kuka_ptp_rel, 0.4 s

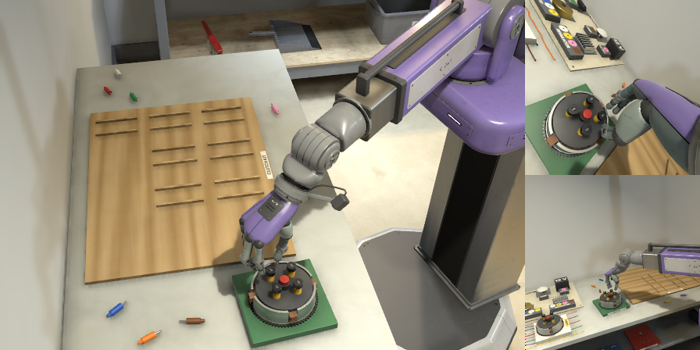R joints -22 85 62 -8 -49 14, 658 239 960, 0 -1 -100, 98 20 0, 29, tips 15 25 122, 24 69 123, 6 69 123, -9 31 78, -18 32 70. Torso joints 705. Base. Camera 997 916 1847, -32 -67 -67, -90 43 0

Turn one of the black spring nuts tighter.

PTP_REL {A1 3.99, A2 0.12, A3 11.0, A4 19.55, A5 -2.35, A6 -32.95}
GRIP(29.1)
